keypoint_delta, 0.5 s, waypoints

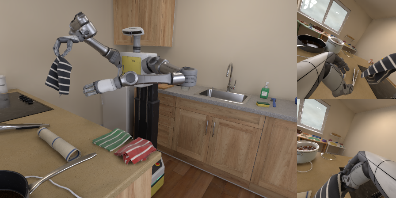R -504 68 1044, -23 93 -30, -92 -31 -25, 0, tips 18 45 132, 24 60 135, 7 60 134, -11 56 132. L -307 230 935, -77 41 49, 54 0 84, 42, tips 14 -22 134, 25 -80 135, 7 -80 135, -11 -81 131. Base. Camera 1400, 1 28 96, 100 -4 0

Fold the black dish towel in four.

R501499500500500500500500500t500507497i499494498m500498499r500500500 L500499500500500500500500500t500500500m500500500r500500500 B500500500
